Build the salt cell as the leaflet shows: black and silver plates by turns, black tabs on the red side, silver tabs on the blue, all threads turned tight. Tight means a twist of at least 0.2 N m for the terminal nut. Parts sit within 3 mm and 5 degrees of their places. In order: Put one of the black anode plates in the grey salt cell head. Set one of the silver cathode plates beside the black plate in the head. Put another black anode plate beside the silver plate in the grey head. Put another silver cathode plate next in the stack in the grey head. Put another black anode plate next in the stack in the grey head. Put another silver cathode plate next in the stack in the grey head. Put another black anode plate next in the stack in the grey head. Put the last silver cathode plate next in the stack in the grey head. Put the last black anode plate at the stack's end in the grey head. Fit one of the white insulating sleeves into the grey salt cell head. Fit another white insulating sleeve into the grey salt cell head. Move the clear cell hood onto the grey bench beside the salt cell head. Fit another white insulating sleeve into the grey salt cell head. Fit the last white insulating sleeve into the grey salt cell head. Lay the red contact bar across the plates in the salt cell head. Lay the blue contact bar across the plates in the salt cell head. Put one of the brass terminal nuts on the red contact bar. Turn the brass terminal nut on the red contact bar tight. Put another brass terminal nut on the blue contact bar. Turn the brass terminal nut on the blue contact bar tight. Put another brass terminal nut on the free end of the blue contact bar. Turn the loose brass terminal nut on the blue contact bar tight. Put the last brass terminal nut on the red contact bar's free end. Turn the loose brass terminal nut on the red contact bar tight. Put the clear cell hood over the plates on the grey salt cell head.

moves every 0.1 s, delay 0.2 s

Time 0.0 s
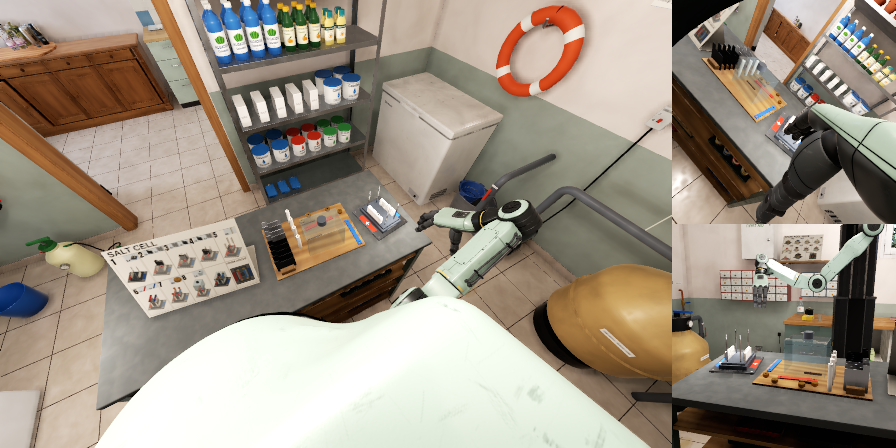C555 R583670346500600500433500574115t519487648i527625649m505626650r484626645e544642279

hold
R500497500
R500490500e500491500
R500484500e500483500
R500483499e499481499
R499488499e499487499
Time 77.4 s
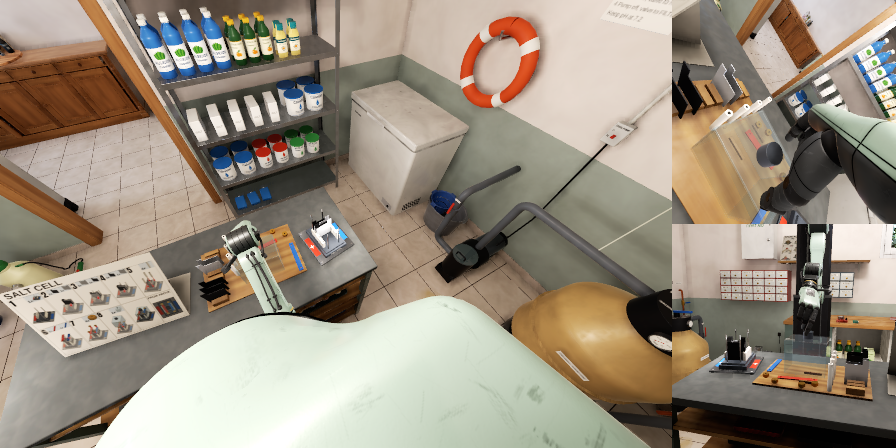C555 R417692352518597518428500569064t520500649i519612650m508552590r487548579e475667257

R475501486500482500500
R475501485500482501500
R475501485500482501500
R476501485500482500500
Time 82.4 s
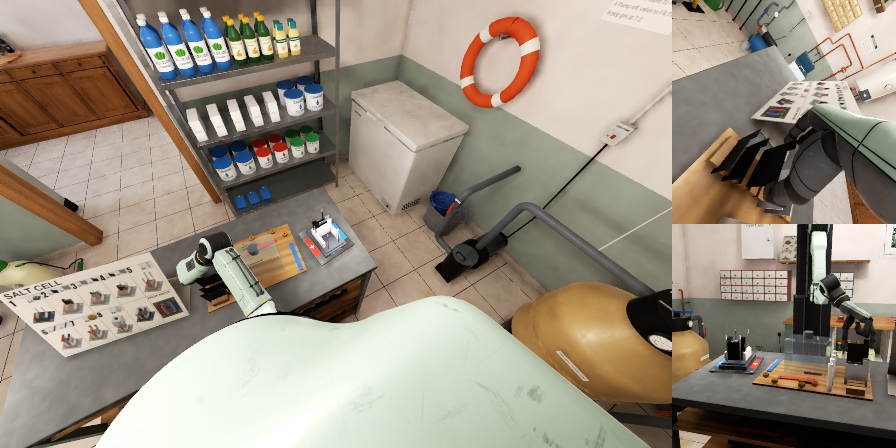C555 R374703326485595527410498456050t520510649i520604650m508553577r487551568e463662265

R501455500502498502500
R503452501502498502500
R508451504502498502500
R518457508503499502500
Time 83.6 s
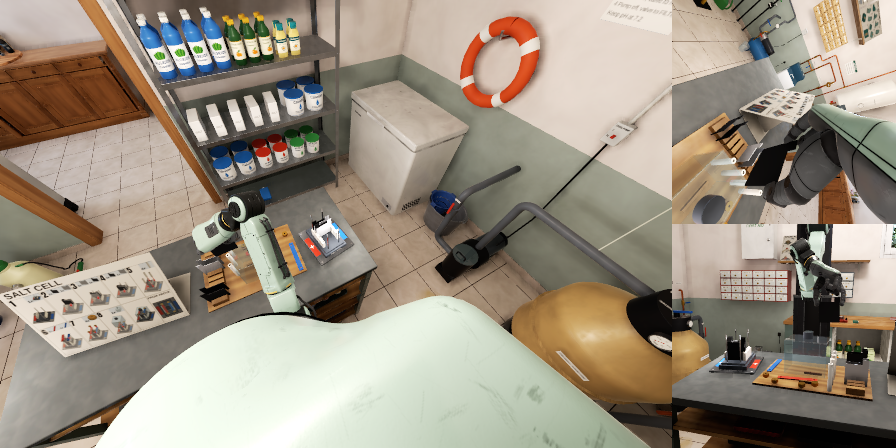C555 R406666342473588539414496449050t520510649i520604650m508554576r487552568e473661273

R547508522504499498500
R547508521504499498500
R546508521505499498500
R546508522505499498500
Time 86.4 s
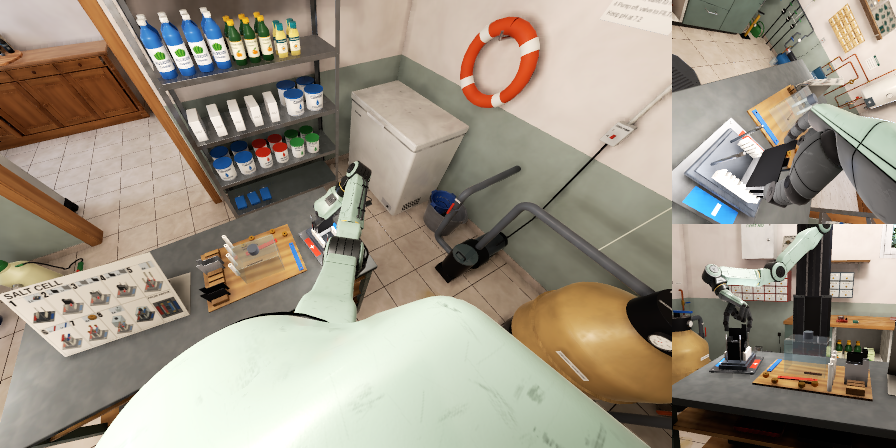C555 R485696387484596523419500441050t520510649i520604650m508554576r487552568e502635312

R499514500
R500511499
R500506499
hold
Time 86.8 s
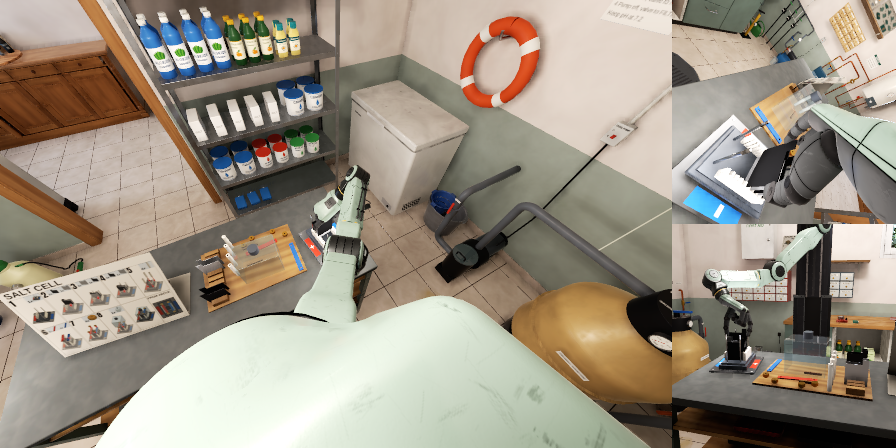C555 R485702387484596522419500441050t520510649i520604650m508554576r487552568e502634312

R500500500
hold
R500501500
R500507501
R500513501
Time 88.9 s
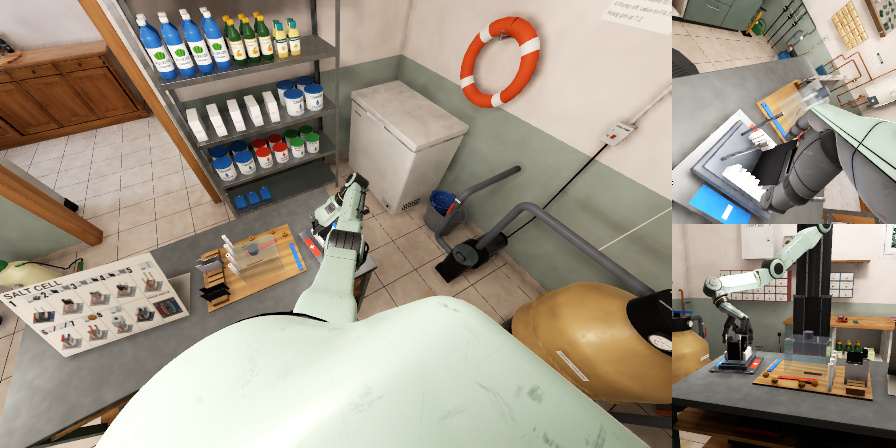C555 R485710388484596523419500441064t519499649i519613650m508553588r487548578e502631315

hold
R500484500
R498469499
R489465496499501500500
R477469492498501499500
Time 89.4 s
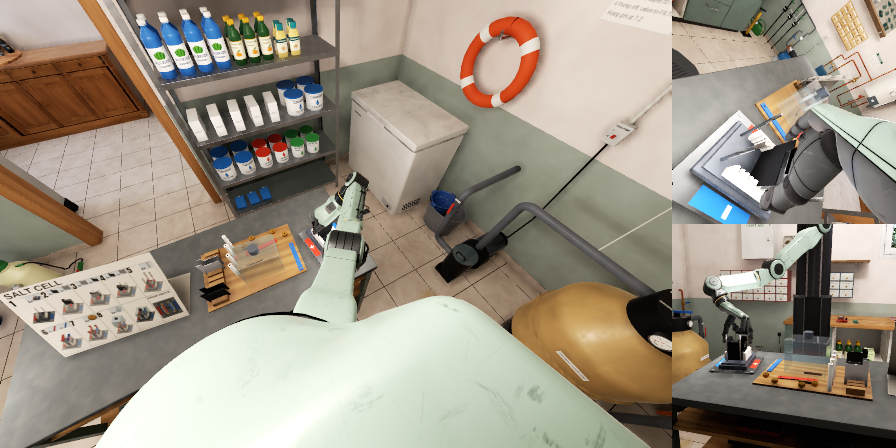C555 R485707388484596523419500441064t520499649i519613650m508553590r487548580e502632314

R464481489498501499500
R454494487498502499500
R450500485
R450500485499502500500
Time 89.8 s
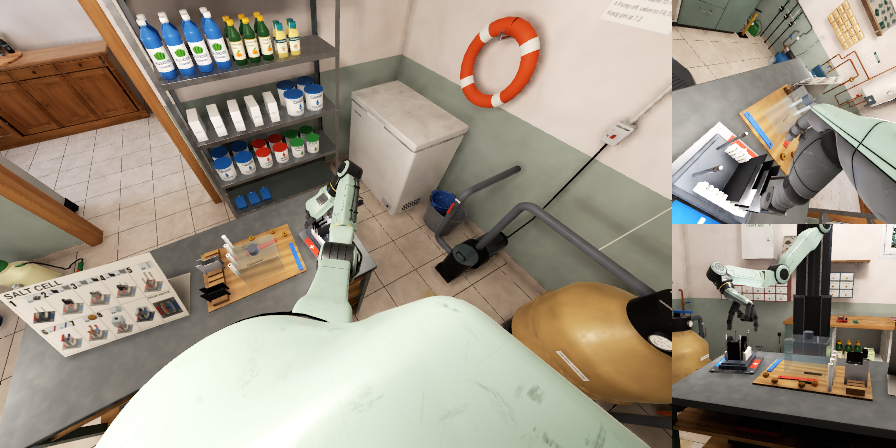C555 R473694384486597521418500443064t520499649i519613650m508553590r487548580e494641307

R451500485499502500500
R452500485498502500500
R452500485
R451500485499501500500
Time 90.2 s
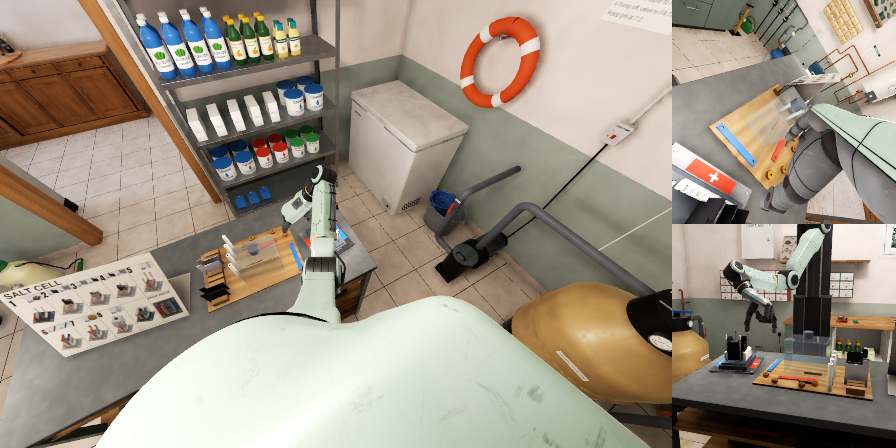C555 R451694378488597520416501446064t520499649i519613650m508553590r487548580e484646301

R451500485499502500500
R452500485499502500500
R452500485499502500500
R452500486499502500500
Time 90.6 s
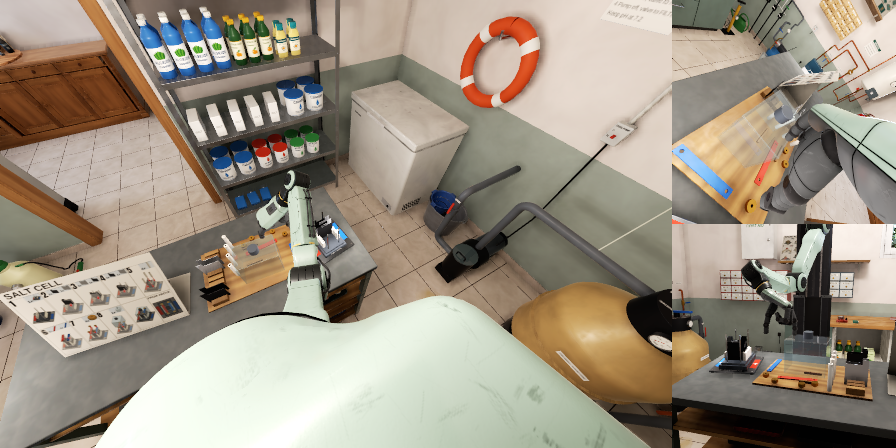C555 R432694372490598519415501448064t520499649i519613650m508553590r487548580e477648298

R452500486499502500500
R451500486499502500500
R451499485499502501500
R452499485499501501500
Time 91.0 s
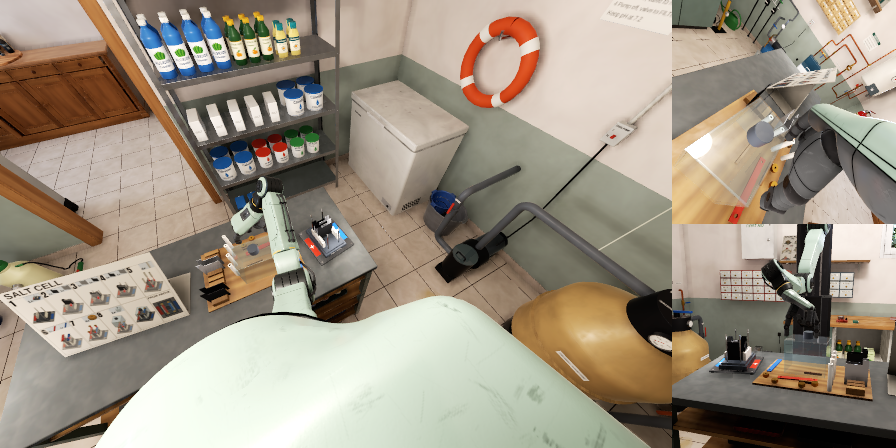C555 R410694365491598517413501450064t520499649i519613650m508553590r487548580e468649295

R453500486499501500500
R452500486498502500500
R452499486499502500500
R454501486499502500500
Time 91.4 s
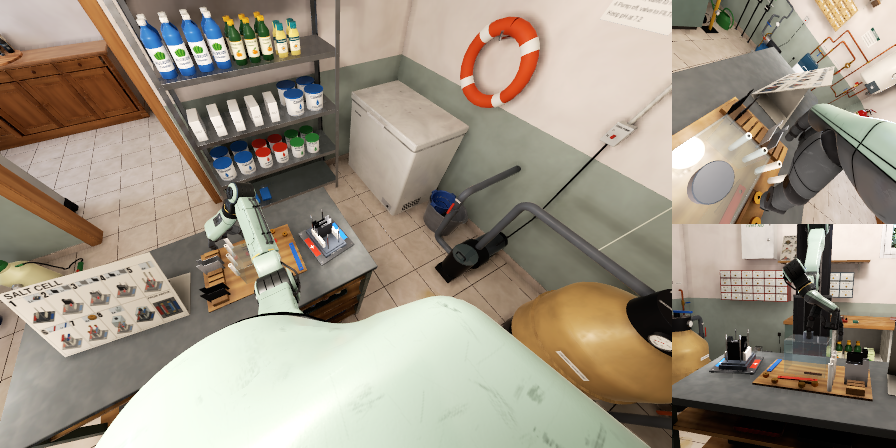C555 R386694358493599515412501453064t520499649i519613650m508553590r487548580e455645294

R459506487
R465512490499501500500
R478520494499502500500
R489525497
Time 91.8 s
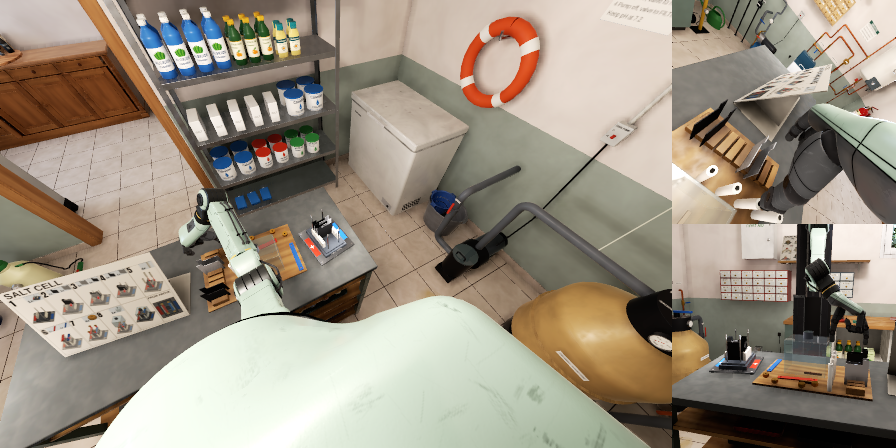C555 R367696351494599513411501455064t520499649i519613650m508553590r487548580e445640294

R497518499
hold
hold
hold
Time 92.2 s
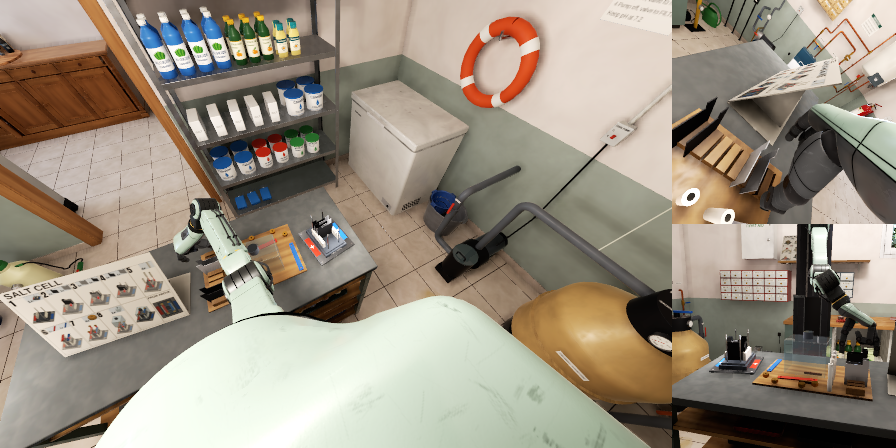C555 R362704350495599512410500457064t520499649i519613650m508553590r487548580e443639294

R501509501t500501500i500498500
R501519501
R501522501t500504501i500495501m500500498r500500498
R500520501t500501500i500498500m500499500r500501500
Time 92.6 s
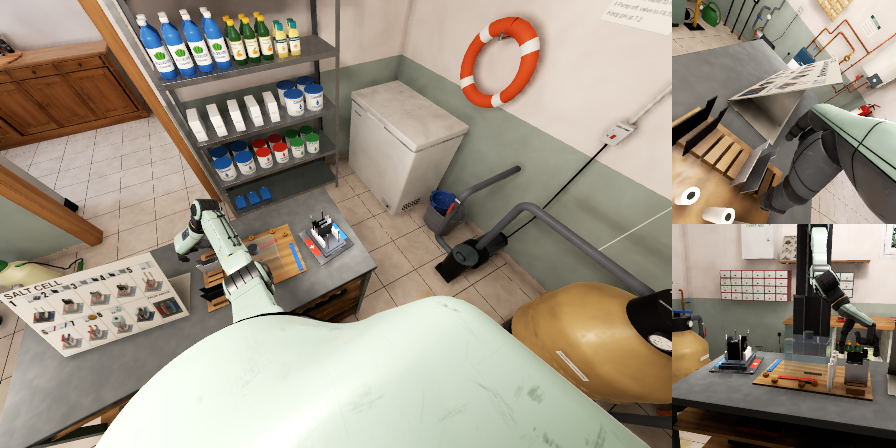C555 R362707350494599512410500457064t520500649i519612650m508553590r487548580e443638294

R500518500m500499500r500501500
R500515500t500502500i500497500m500500499r500500499
R500508500t500499500i500501500m500501500r500500501
R500502500i500499500
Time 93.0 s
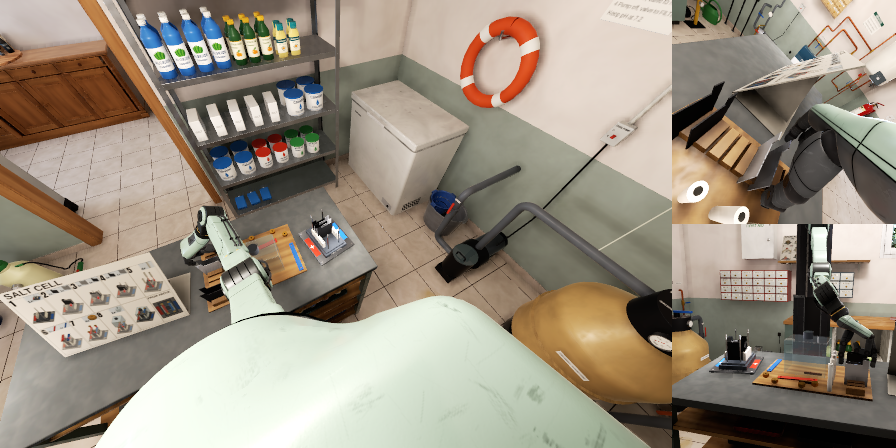C555 R362715350494599512410500457060t520502649i519609650m508552589r487549579e442636296

Rt500500499i500502500m500500501r500500501
Rt500500499i500499500
Rt500503500i500496500
Rt500506500
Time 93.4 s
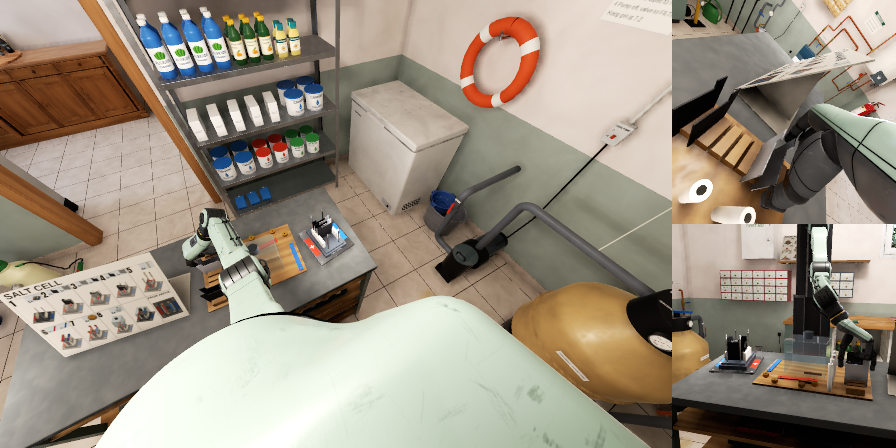C555 R362717350494599512410500457060t520501649i519609650m508553589r487549580e442636296

Ri500496500
Rt500505500i500495500
Rt500505500
Rt500502500i500499500
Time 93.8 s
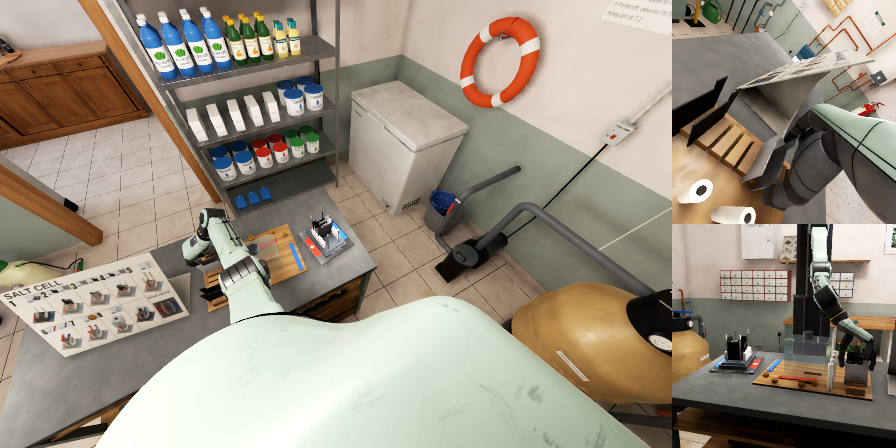C555 R362717350494599513410500457052t520507649i519604650m508553589r487549580e442636296

Rt500505500i501497500m500500497r500500497
Rm500500496r500500496
Rt500505500i501495500
Rt500505500i500495500m500500496r500500497
Rm500500496r500500497
Rr500501497
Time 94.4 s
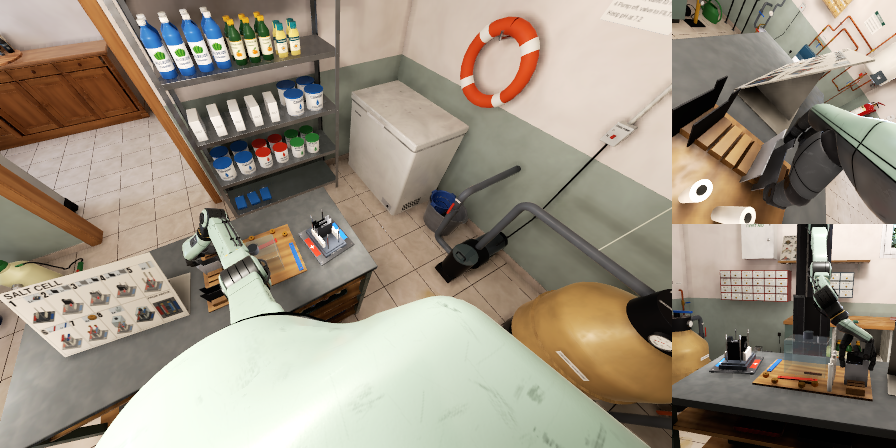C555 R362717350494599513410500457051t520508649i520604650m508553586r487549576e442636296

R500499500t500507500i500493500m500500498
R500495500t500510500i500490500m500500497r500501497
R500490500m500500496r500501497
R501485500t501511500i501489500r500501497
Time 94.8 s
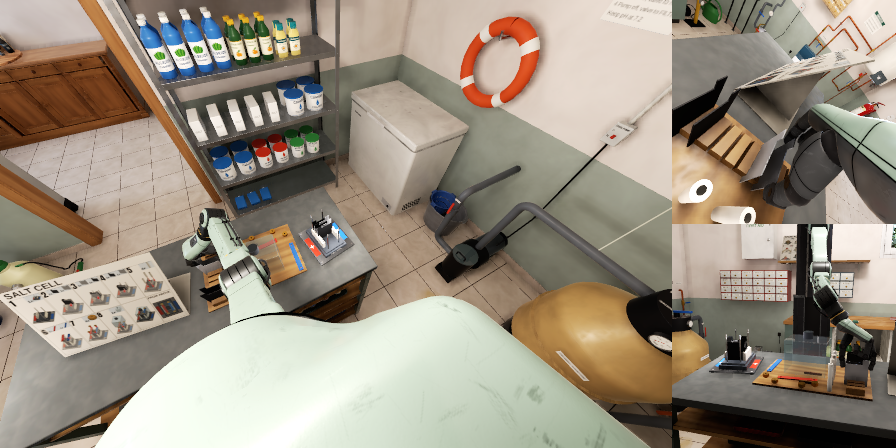C555 R362717350494599513410500457051t520508649i520604650m508553582r487549573e442636296

R501480500500501500500m500501497r500501497
R500475499500506500500
R499471499499512500500
R500468499499516500500
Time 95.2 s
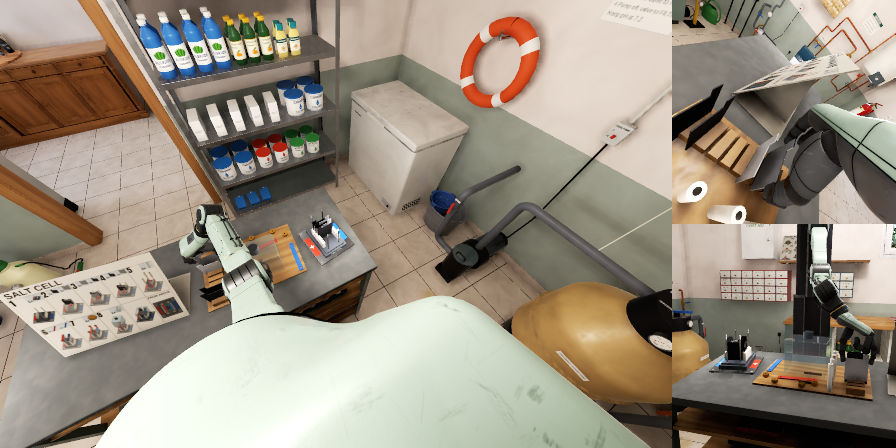C555 R362709351494599513409500458050t520509649i520603650m508553577r487551569e444640293

R499465500500518500500
R499465500500518500500
R499465500499518500500
R500464500499518499500
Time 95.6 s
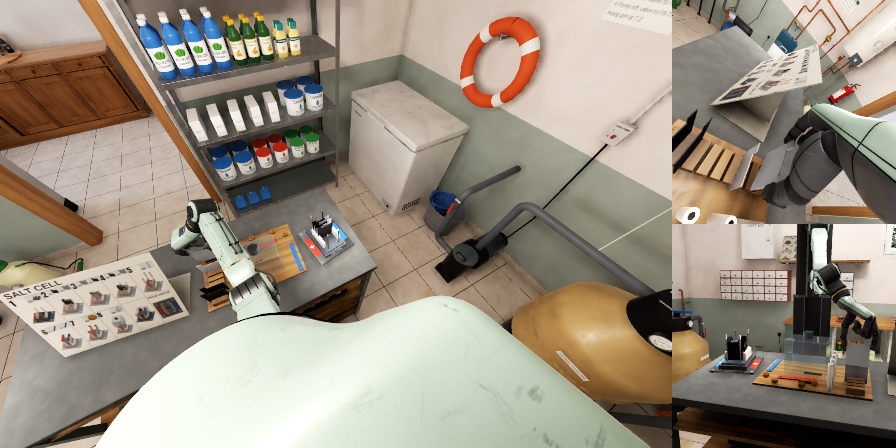C555 R362696351497599513402500479050t520509649i520603650m508554577r487551568e447645288

R501466500499517499500
R500480500500510500500
R500494500500503500500
hold
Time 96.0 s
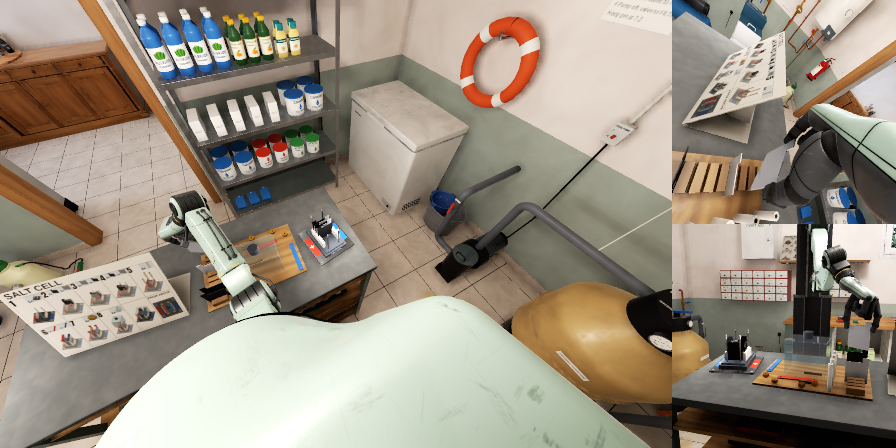C555 R362679351501599513400500508050t520509649i520603650m508554577r487551568e447647284

hold
R504485502500507500500
R509471503500515500500
R516469503500518500500
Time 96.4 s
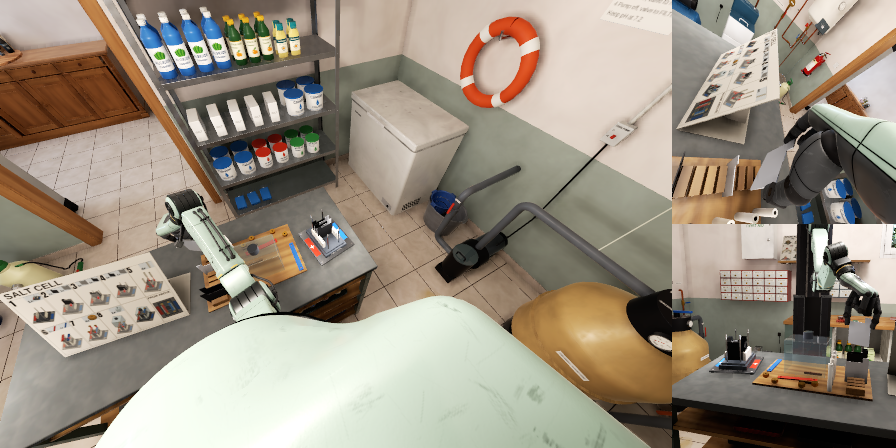C555 R363678350502599512401500511050t520509649i520603650m508554577r487551568e447648284

R523475505499519500500
R528483508499519500500
R532490510500518499500
R534496510500518499500
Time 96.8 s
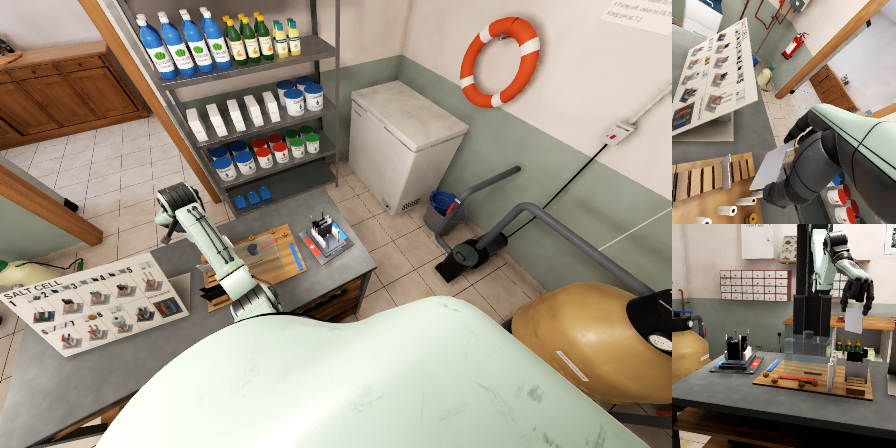C555 R371666353504599511408499538050t520509649i520603650m508554577r487551568e449650283

R535501509499518499500
R535504509499518500500
R534505509500518500500
R534505510500519499500
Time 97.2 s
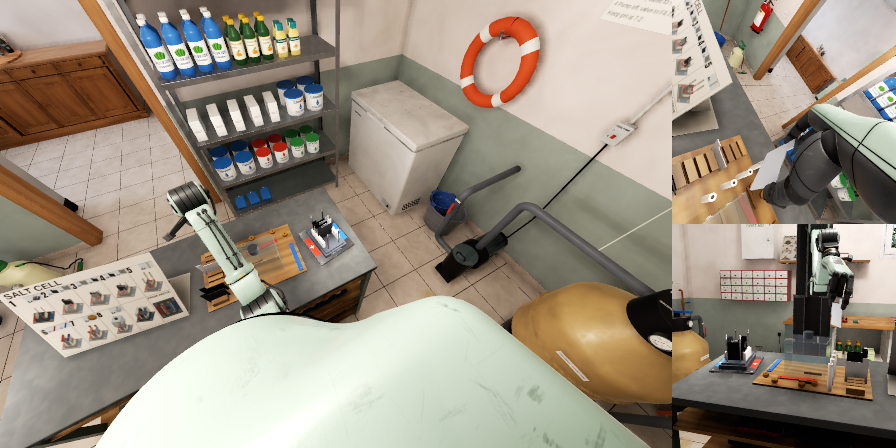C555 R384664356506599509419500559050t520509649i520603650m508554577r487551568e453652280

R535505510500519499500
R534506509500518499500
R534505509500518499500
R535505509500518500500
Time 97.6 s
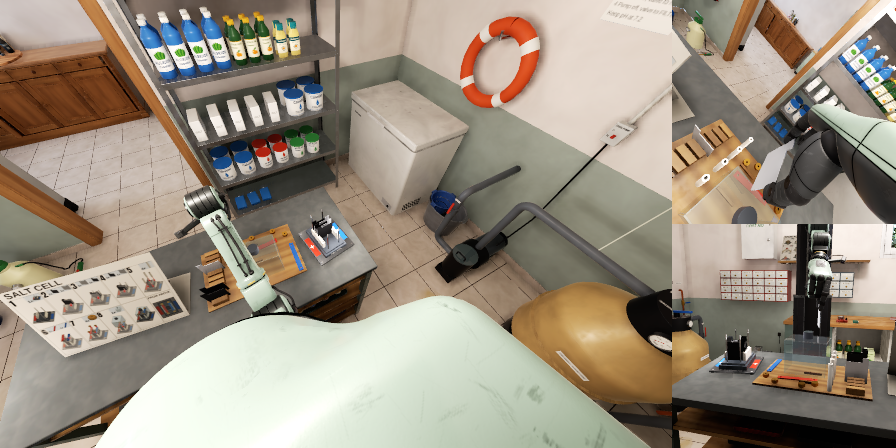C555 R401667361508599506442500582050t520509649i520603650m508554577r487551568e460657277

R535505510500518500500
R534505510500518500500
R534505509500518500500
R534505509500518499500
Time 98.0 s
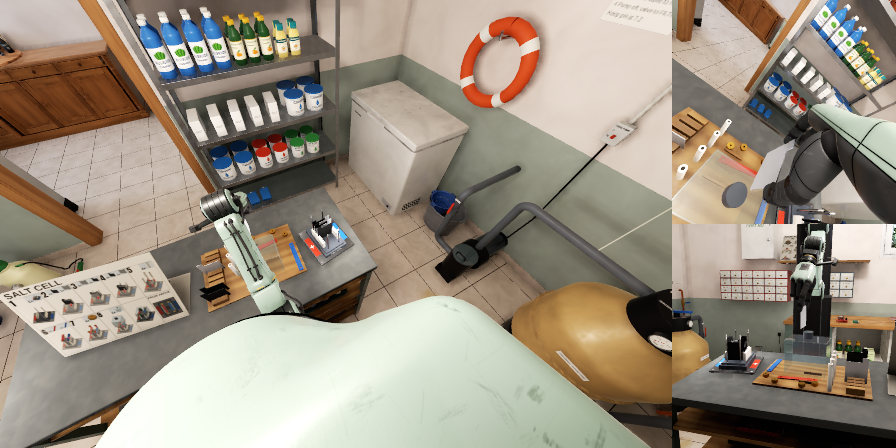C555 R417669365509600504467499595050t520509649i520603650m508554577r487551568e465659275

R534504509500518499500
R534505509499518500500
R534505510500518500500
R534505510500518500500
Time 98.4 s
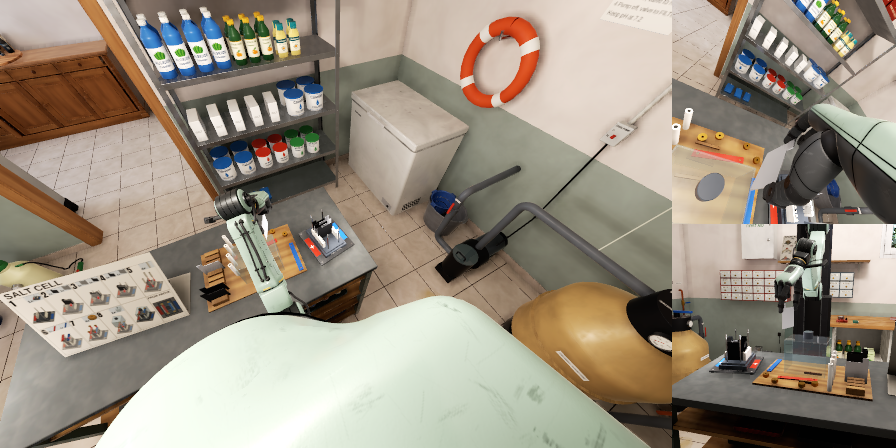C555 R432671369509600501495500600050t520509649i520603650m508554577r487551568e468660275

R534505509500518500500
R534504509500518499500
R534504509500518499500
R534504509500518500500
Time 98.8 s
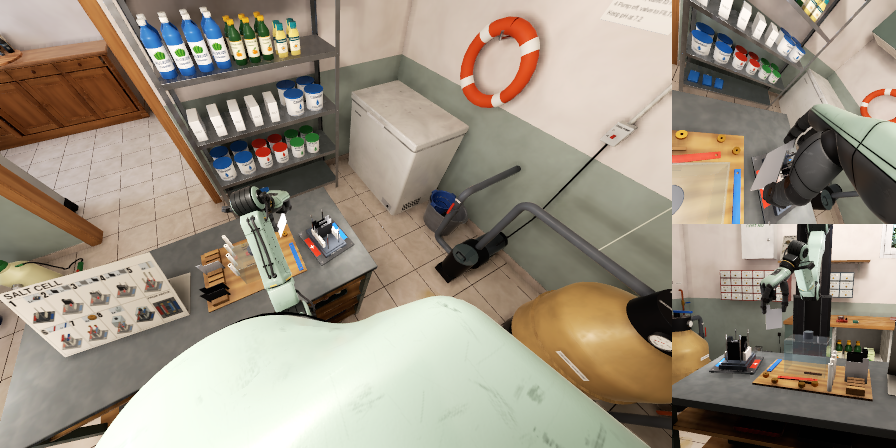C555 R447673373507600498523500597050t520509649i520603650m508554577r487551568e471659277

R534504510501519500500
R534504510501519499500
R534504509500518499500
R534505509500518500500
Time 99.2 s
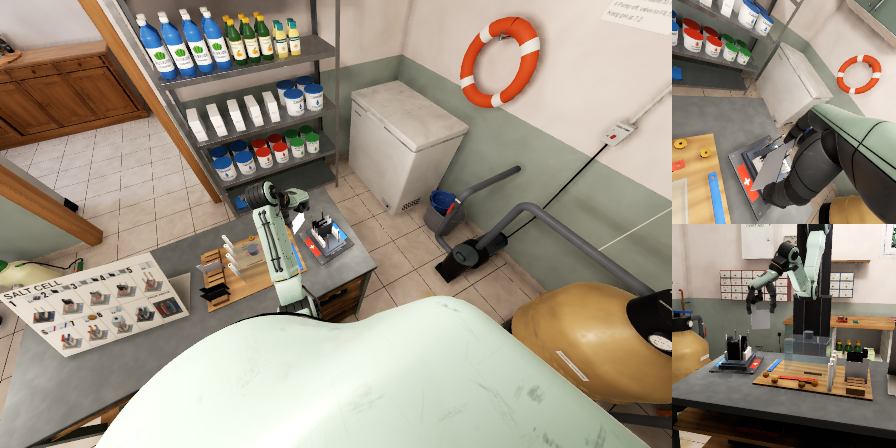C555 R463675378506600496550500587050t520509649i520603650m508554577r487551568e473658280

R534505509501518500500
R533507509501518500500
R531512509500517500500
R522523508500510499500
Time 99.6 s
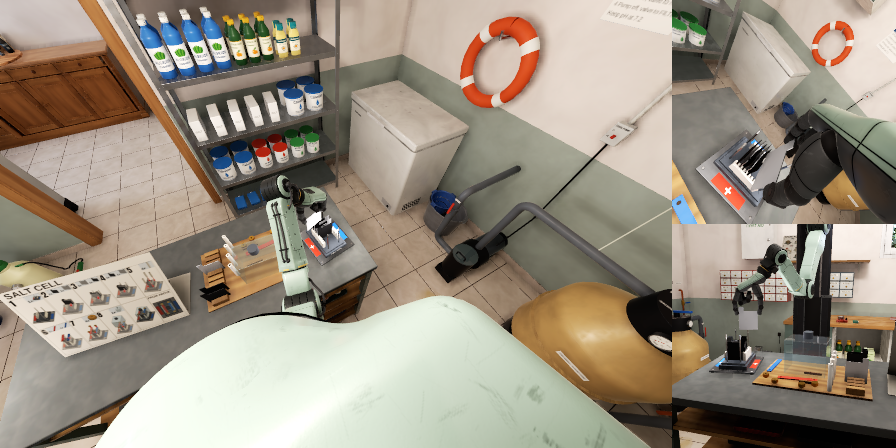C555 R476677381505600495570500572050t520509649i520603650m508554577r487551568e476657284

R511533506500504499500
R503536504
R499531503
R498519501
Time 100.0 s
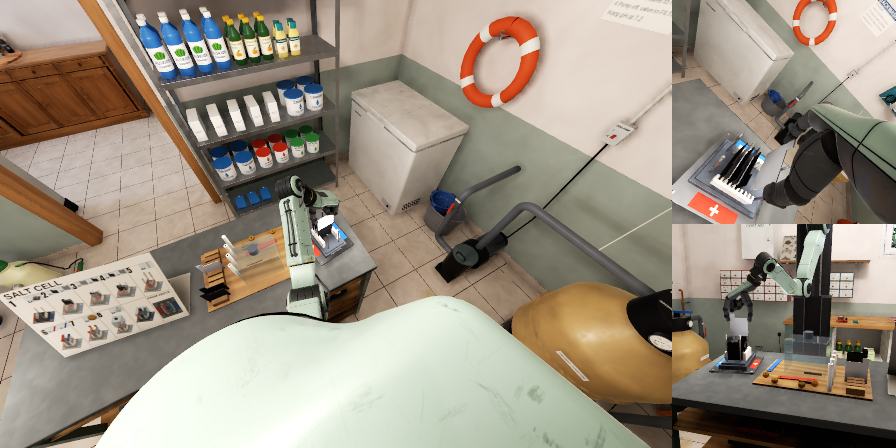C555 R486690385504600494581501558050t520509649i520603650m508554577r487551568e478656286

hold
hold
hold
R499507500
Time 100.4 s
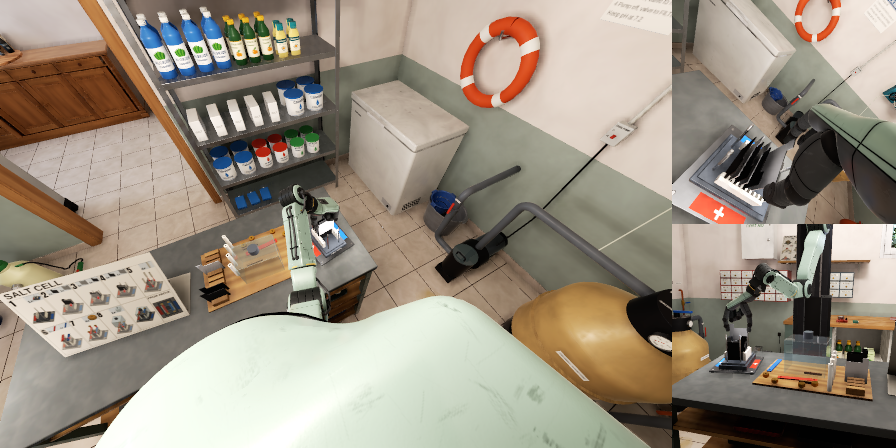C555 R486696385504600494581500559050t520509649i520603650m508554577r487551568e479657285

R499514500
R500515499
R500511499
R500505500
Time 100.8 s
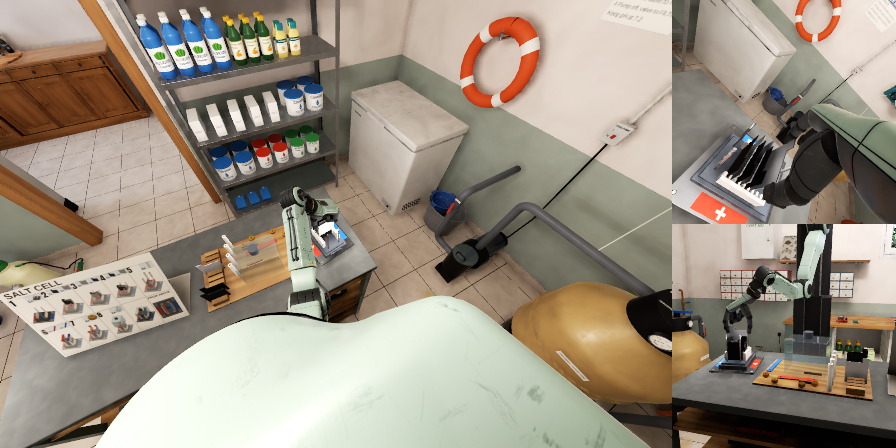C555 R486700385504600494581500559050t520509649i520603650m508554577r487551568e479657284

R500501500
hold
hold
R500507500
R499514501
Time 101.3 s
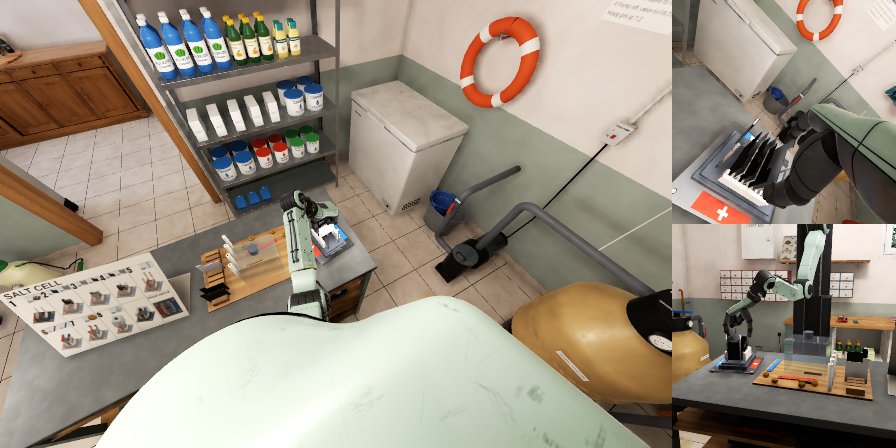C555 R486703385504600494581500559050t520509649i520603650m508554577r487551568e479657284

R499516501
R499513500t500508500i501492500m500500499r500501499
R500508500t500503500i500497500r500500499
Rt500499500i500501500m500500501r500499500
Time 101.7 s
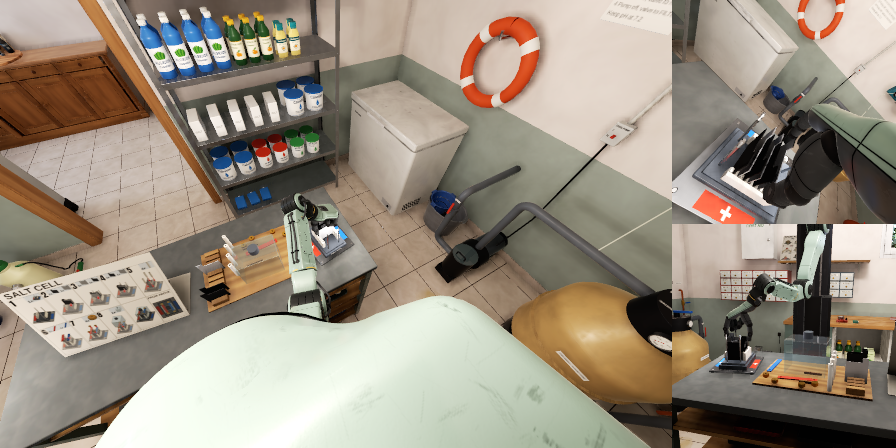C555 R486708386504600494581500559050t520509649i520603650m508554577r487551568e479657284

Rm500500501r500499501
Rt500499500i500501500r500500501
Rt500499500i500501500
Rt500497500i500503500
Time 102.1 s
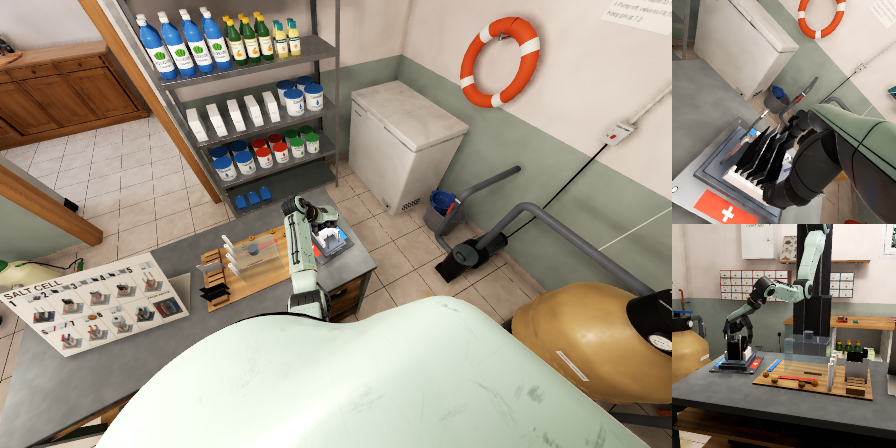C555 R486710386504600494581500559053t520507649i520605650m508554577r487551568e479657284

Rt500493500i500506500m500499503r500499503
Rt500493500i500507500m500499507r500499506
Rm500498509r500499506
Rm500500507r500499507
Rm500500505r500499506
